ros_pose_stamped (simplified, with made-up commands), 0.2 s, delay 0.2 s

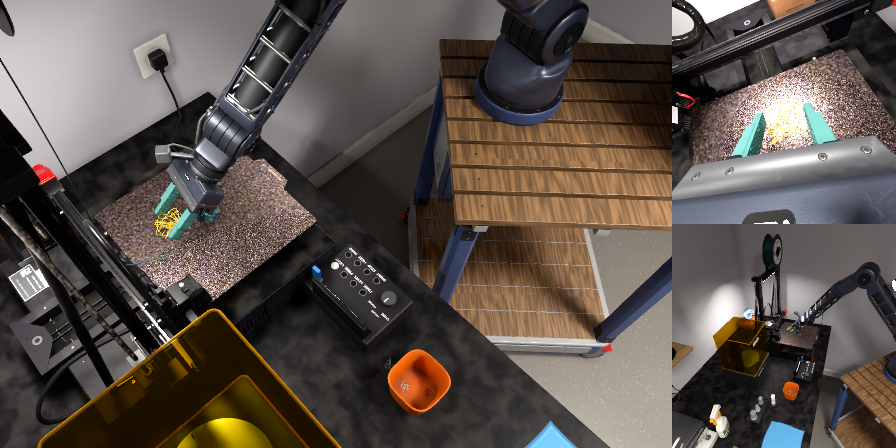R 868 353 165, 59 41 -70, 57 -82 0, 53. Camera 538 904 1035, 2 -54 -84, -100 -4 0
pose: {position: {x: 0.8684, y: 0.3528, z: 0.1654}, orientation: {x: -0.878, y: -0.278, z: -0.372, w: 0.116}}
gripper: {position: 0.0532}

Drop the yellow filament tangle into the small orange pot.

pose: {position: {x: 0.8634, y: 0.3480, z: 0.1893}, orientation: {x: -0.878, y: -0.278, z: -0.371, w: 0.116}}
gripper: {position: 0.0298}
